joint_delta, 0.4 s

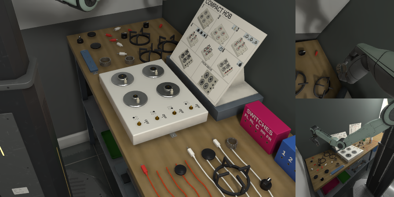R joints 47 49 69 -18 -81 -2, 562 -601 1049, -24 -17 -95, 59 -81 0, 22, tips 20 27 149, 20 83 150, 8 54 76, -13 51 67. Torso joints 677. Base. Camera -775 -315 1559, 76 -12 -64, -15 -99 1

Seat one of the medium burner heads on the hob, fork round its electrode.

R500499502500500500485t501514497i502486497m500500500r500500500 B444500500
